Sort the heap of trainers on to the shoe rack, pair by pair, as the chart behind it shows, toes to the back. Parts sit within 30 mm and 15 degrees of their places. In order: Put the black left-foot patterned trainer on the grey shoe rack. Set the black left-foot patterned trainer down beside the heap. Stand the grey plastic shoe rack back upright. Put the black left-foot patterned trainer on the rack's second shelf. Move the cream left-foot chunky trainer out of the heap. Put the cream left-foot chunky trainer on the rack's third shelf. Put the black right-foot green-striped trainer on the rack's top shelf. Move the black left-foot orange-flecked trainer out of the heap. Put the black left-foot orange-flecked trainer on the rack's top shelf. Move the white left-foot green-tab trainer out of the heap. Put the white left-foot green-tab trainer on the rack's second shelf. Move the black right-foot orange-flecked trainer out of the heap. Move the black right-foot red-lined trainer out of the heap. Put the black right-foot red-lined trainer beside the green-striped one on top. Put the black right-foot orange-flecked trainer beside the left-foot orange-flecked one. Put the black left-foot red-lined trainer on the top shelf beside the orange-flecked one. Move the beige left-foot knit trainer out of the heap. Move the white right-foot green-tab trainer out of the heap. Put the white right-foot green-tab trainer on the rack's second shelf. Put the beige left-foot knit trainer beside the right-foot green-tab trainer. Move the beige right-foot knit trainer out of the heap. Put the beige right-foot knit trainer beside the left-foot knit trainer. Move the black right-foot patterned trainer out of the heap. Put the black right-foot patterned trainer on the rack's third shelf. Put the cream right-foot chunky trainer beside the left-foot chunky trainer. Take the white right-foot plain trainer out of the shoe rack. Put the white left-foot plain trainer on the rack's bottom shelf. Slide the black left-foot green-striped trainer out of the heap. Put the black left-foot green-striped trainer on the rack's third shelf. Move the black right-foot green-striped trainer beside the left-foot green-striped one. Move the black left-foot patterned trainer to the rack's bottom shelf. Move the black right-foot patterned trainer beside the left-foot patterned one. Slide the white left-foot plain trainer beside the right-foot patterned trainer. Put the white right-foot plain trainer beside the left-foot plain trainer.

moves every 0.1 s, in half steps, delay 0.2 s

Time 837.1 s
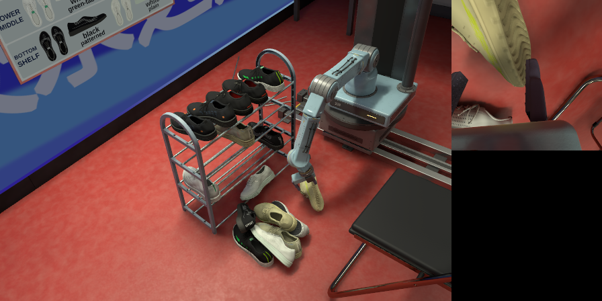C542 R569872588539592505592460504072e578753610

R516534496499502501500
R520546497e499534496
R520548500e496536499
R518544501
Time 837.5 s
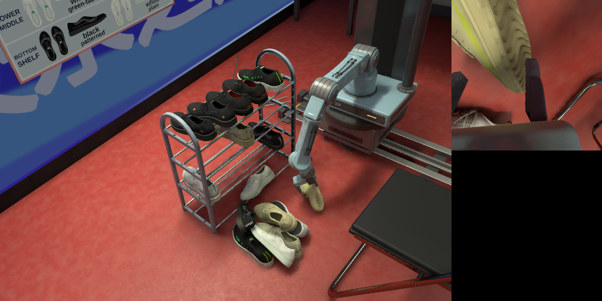C542 R572878588539592504592461503072e578757609

R514536503
R513532501
R513530501500500500494
R507522501
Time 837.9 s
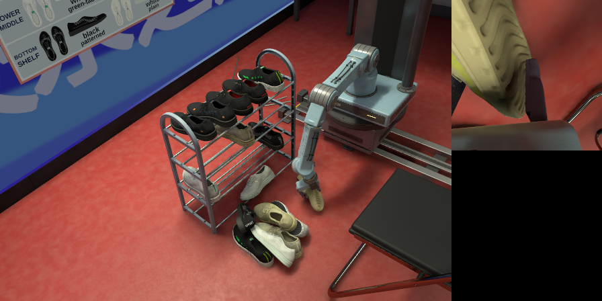C542 R575886588539592504592461503072e578764609

R497510500500500500484
hold
R494504500
hold
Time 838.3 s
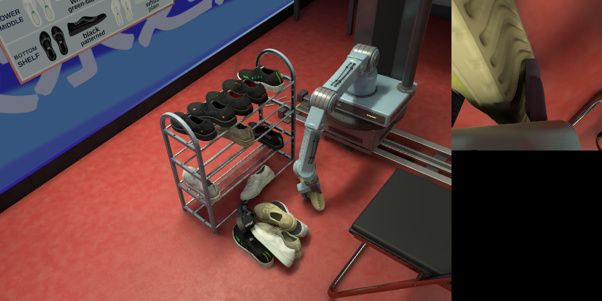C542 R575889588539592504592461503064e578767608

R497504500499500501490
R497502500499500501490
R497494500500500500490
R499474499501502496490
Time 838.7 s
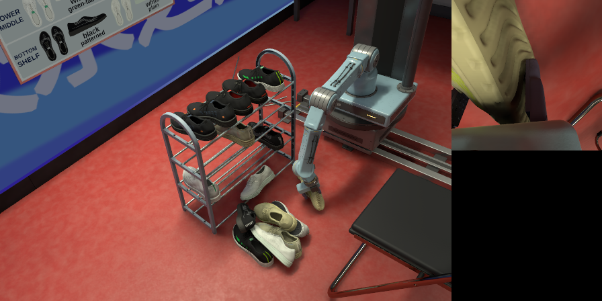C542 R575889588540592504592460504060e578767609

R499452499501502490490
R497436500503500483490
R499432501503500477460e475462526
R499448499501500482490
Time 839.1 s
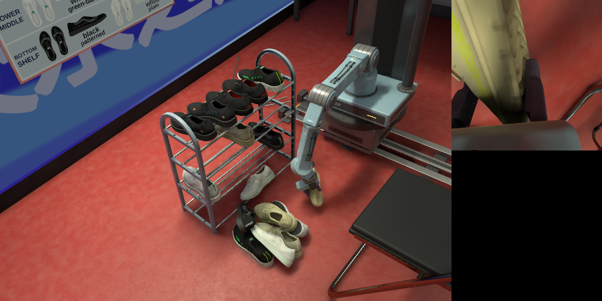C542 R575882588544590504590456503050e577764609

R497478500500500492490
R501496499500500497490
hold
hold
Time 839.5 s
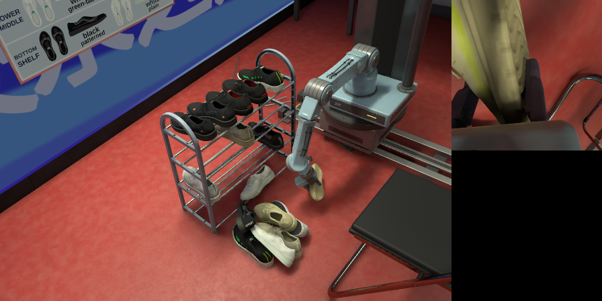C542 R575874588554584505584446503049e573759613

R513482493494508506500
R525464480490518513500
R528456466486528523500
R523462458483536531500
R508472460486538537500
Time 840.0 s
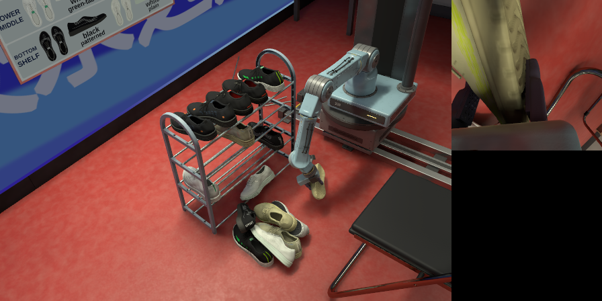C542 R578869585548588495588452498048e575748613

R496482465490538538500
R484488470496538541500
R475490480500538542500
R469494489504538544500
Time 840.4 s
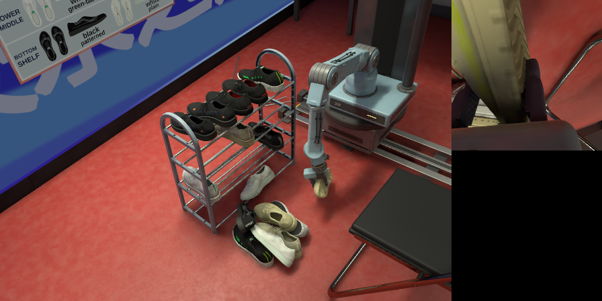C542 R579864576518595476594476475048e578738614

R459496499509540545500e545496469
R456496510514542545500e582500443
R453494521521542544500
R456494533524542541500
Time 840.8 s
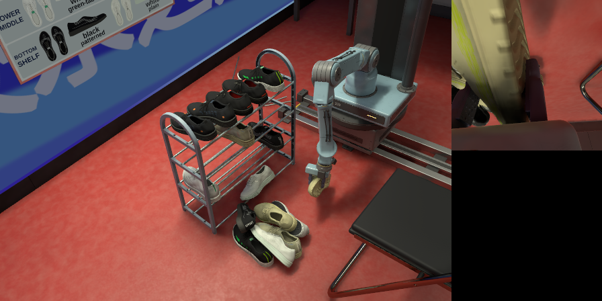C542 R572863575480596481585507448048e587737609

R462492544527544538500
R468492555530548532500
R479492564533548527500
R493494569534550520500e493534493
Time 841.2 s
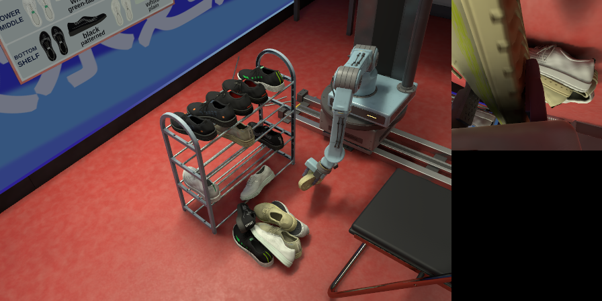C542 R563861583452587510558540429048e601740600

R506492574534552514500
R519496575531554508500
R534498571530556504500
R551504565527558496500
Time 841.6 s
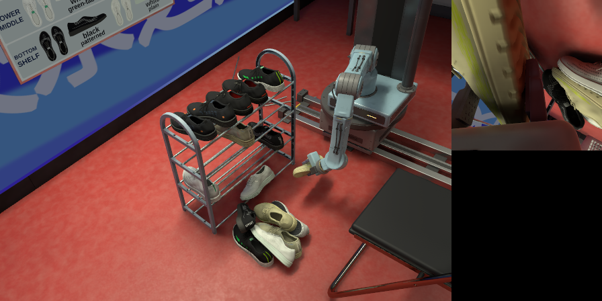C542 R563860599452573548524564427048e599747599

R567510558521558490500
R578518544517558486500e456534516
R586526527510560482500
R591534508503560477500
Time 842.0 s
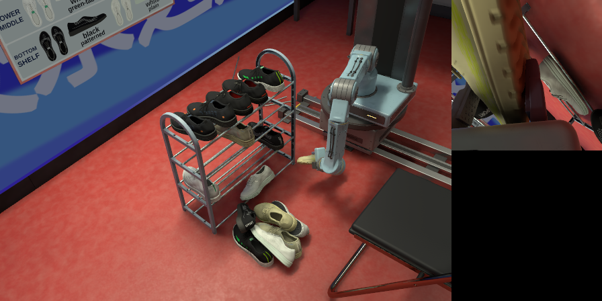C542 R574861611478564573499575434048e595751600

R590542489497556475500
R581548470490554473500
R565554455483554472500
R540562457482544476500e442574541
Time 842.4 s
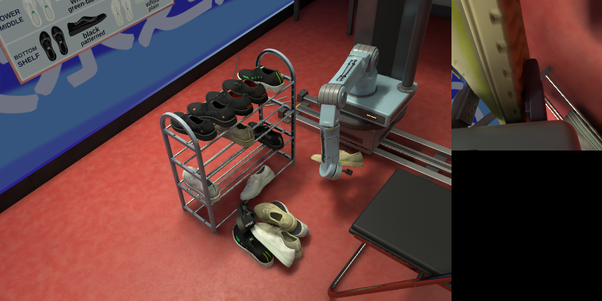C542 R593867613521561576484579441048e585760604

R514572475487524487500
R500572489493512493500
R496556496
R497542500
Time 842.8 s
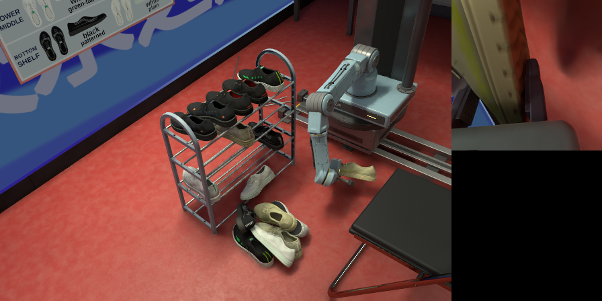C542 R603882605552562558479576438048e575779611

R500534500
R500526500499500501524
hold
hold
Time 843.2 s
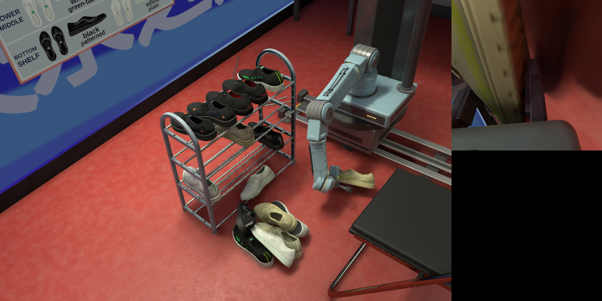C542 R603891605553563557478575438049e576786611

hold
hold
hold
R493498493499500501500
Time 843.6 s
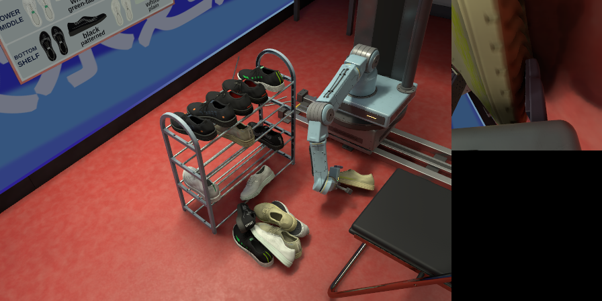C542 R603892605553563557478575437072e576786611

R480496480497500503500
R473496470497500503500
R472502469
R472512469503500497500
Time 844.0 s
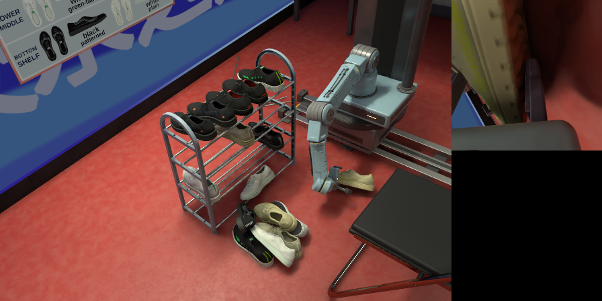C542 R600891602552565556477574436072e577786611

R474522472508500491500
R474522472510500490500
R473514470507500493500
R473500470504500496500
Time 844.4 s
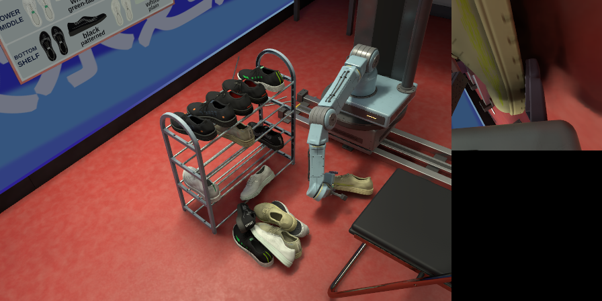C542 R594894596555560558480577439072e582799611

R476484473
R482470479
R486464483
R490470490
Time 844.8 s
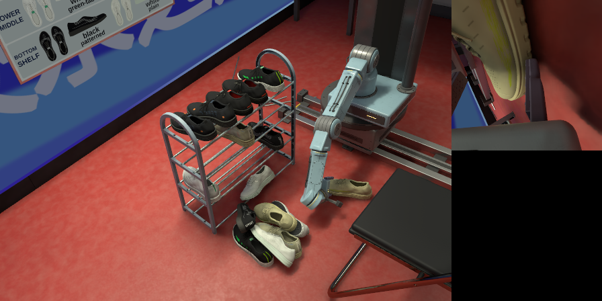C542 R588893590556557560482579441072e585805611

hold
hold
hold
hold
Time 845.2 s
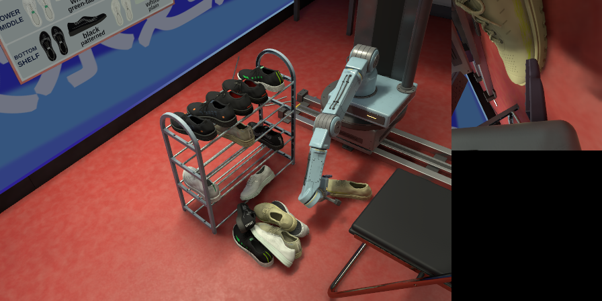C542 R587888588556557560482579441072e584802610

hold
R501500499
hold
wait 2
R493500499492502509489
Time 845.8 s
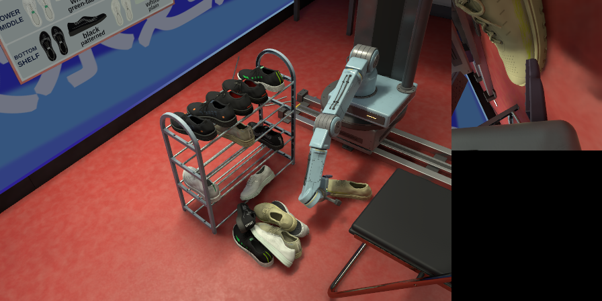C542 R587888588556557560482579441072e585802610

R483500497484506518500e462442507
R472496494479512524500e446426520
R467498493473514527500
R465494490469516531500
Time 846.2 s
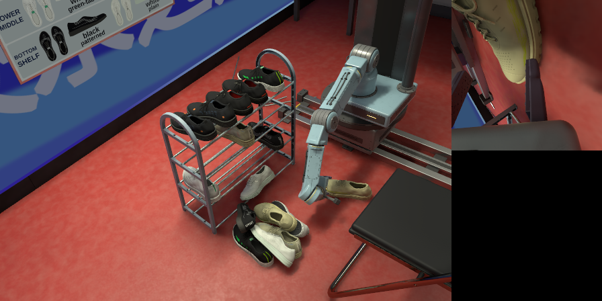C542 R584888588552566553473572436061e581796611

R463492489469516534500
R459494490468516535500
R456494490466516537500
R456492490463516537500
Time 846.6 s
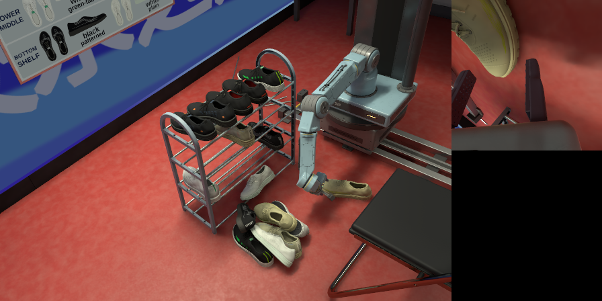C542 R576887585537589528448544427061e569774616

R458490489463516537500
R455492489466518537500
R455492489466518537500
R456490490466516537500
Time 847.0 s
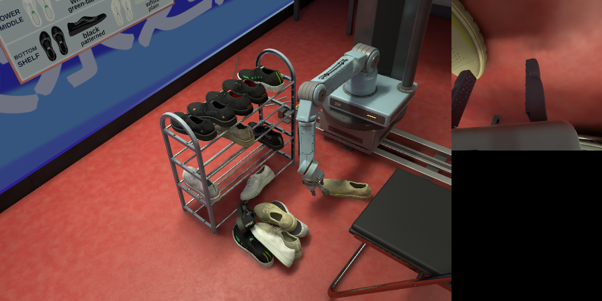C542 R566885583512599500431508428061e569761617

R456486490466516537500
R456486490466516537500
R455486489466516537500e572508448
R453484490463516540500e572520450
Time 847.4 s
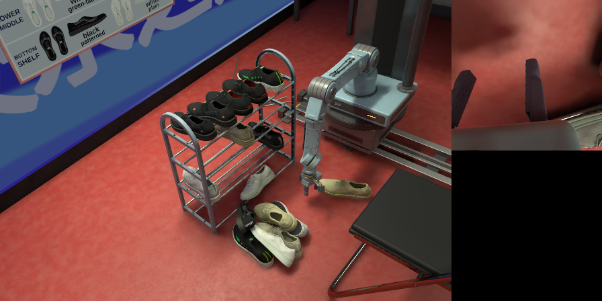C542 R558883582488597478425477438061e576755611

R450482490462518541500e561536459
R449480492460518543500e549548467
R450482493462518544500e532552479
R453482493462520544500e523558486
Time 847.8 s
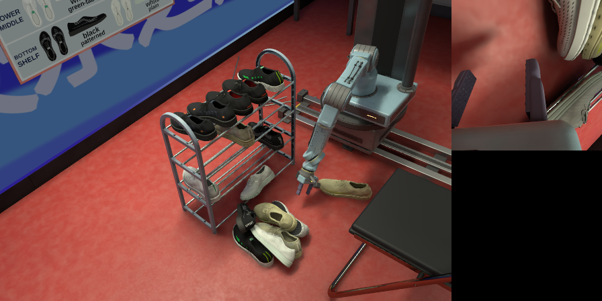C542 R547879580454577455432437462061e592761600

R456482493463518540500
R466486497472514531500
R476490499480510523500
R489496497489506514500
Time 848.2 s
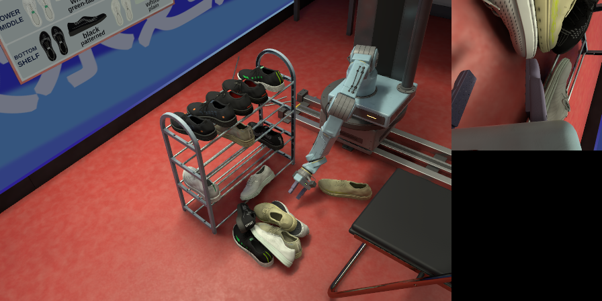C542 R537875579430548447450414489061e595772598

R496500499
hold
hold
R486508486
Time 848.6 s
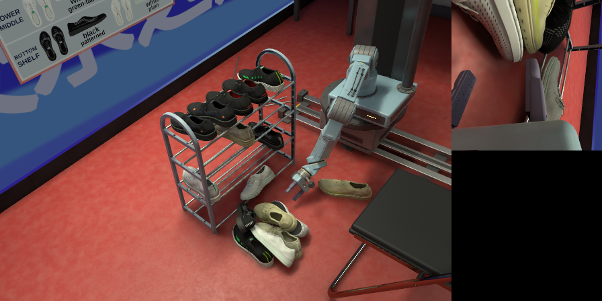C542 R536874579426541447455411495061e595775598

R470514473e497522503
R460520469
R460522469
R466520475
